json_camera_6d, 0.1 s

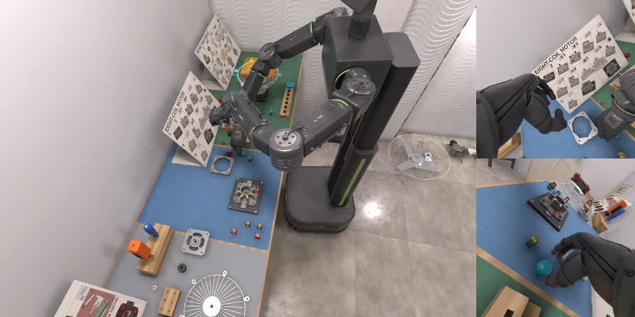R 15 -45 1352, 9 57 81, -24 81 -54, 41, tips 13 13 105, 20 67 106, 5 66 105, -8 34 56, -18 33 51. L -71 -151 1109, 13 45 88, 94 22 -25, 12, tips 14 -22 90, 15 -56 92, 5 -37 62, -8 -34 55, -18 -34 49. Base. Camera 1127, -9 -57 -82
{"right": {"position": [0.015, -0.045, 1.352], "rotation": [0.966, 0.146, -0.211, -0.241, 0.806, -0.541], "gripper": 0.041, "thumb": [0.013, 0.013, 0.105], "index": [0.020, 0.067, 0.106], "middle": [0.005, 0.066, 0.105], "ring": [-0.008, 0.034, 0.056], "little": [-0.018, 0.033, 0.051]}, "left": {"position": [-0.071, -0.151, 1.109], "rotation": [0.302, -0.869, 0.392, 0.944, 0.215, -0.251], "gripper": 0.012, "thumb": [0.014, -0.022, 0.090], "index": [0.015, -0.056, 0.092], "middle": [0.005, -0.037, 0.062], "ring": [-0.008, -0.034, 0.055], "little": [-0.018, -0.034, 0.049]}, "base": [0.000, 0.000, 0.000]}

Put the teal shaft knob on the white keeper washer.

{"right": {"position": [0.015, -0.044, 1.353], "rotation": [0.966, 0.150, -0.209, -0.242, 0.805, -0.541], "gripper": 0.042, "thumb": [0.013, 0.012, 0.105], "index": [0.020, 0.067, 0.106], "middle": [0.005, 0.066, 0.105], "ring": [-0.008, 0.034, 0.056], "little": [-0.018, 0.033, 0.051]}, "left": {"position": [-0.072, -0.151, 1.109], "rotation": [0.302, -0.868, 0.394, 0.944, 0.215, -0.251], "gripper": 0.011, "thumb": [0.014, -0.022, 0.090], "index": [0.015, -0.056, 0.091], "middle": [0.005, -0.037, 0.062], "ring": [-0.008, -0.034, 0.056], "little": [-0.018, -0.034, 0.049]}, "base": [0.000, 0.000, 0.000]}
